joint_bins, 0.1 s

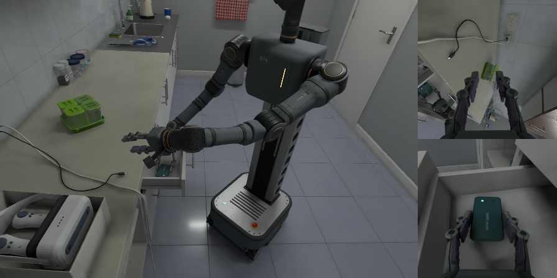R joints -15 30 70 108 -37 81, 442 -331 612, 69 45 -57, 55 -84 1, 61. L joints 56 -17 50 47 -70 40, 707 -136 1033, 31 -86 -40, 30 -31 90, 36. Torso joints 670. Camera 1022 440 1537, -61 -51 -60, -67 74 6

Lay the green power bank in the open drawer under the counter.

129 127 125 129 127 126 124 128 128 128 128 128 128 86 128
